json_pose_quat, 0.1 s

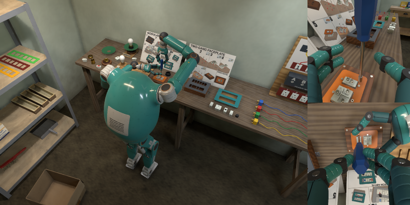R 453 21 1065, 0 4 -100, -2 100 4, 15, tips 0 -17 146, 12 15 146, -12 17 147. L 455 35 958, 39 -90 -20, -92 -39 -1, 50, tips 0 34 146, 12 -33 146, -12 -33 146. Base. Camera -874 -666 2171, 59 34 -73, 50 -87 0
{"right": {"position": [0.453, 0.021, 1.065], "rotation": [0.002, 0.008, -1.000, -0.018], "gripper": 0.015, "thumb": [0.000, -0.017, 0.146], "index": [0.012, 0.015, 0.146], "middle": [-0.012, 0.017, 0.147]}, "left": {"position": [0.455, 0.035, 0.958], "rotation": [0.345, 0.647, -0.429, 0.528], "gripper": 0.050, "thumb": [0.000, 0.034, 0.146], "index": [0.012, -0.033, 0.146], "middle": [-0.012, -0.033, 0.146]}, "base": [0.000, 0.000, 0.000]}

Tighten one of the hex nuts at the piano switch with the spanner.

{"right": {"rotation": [0.003, 0.073, -0.997, -0.018], "gripper": 0.000, "thumb": [0.000, -0.007, 0.143], "index": [0.012, 0.009, 0.144], "middle": [-0.012, 0.006, 0.144]}, "left": {"position": [0.452, 0.033, 0.988], "rotation": [0.364, 0.621, -0.412, 0.559], "thumb": [0.000, 0.035, 0.146]}}
